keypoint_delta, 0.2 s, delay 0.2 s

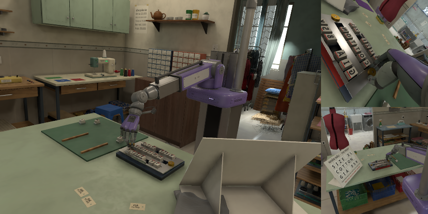R -101 470 988, -1 100 1, -26 0 -97, 23, tips 15 29 122, 24 68 123, 6 66 122, -9 31 78, -18 32 70. Base. Camera 518, 2 27 96, 100 -8 0

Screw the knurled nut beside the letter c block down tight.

R500501500510500491492500509t500499500i500497500m500500500r500500500l500500501
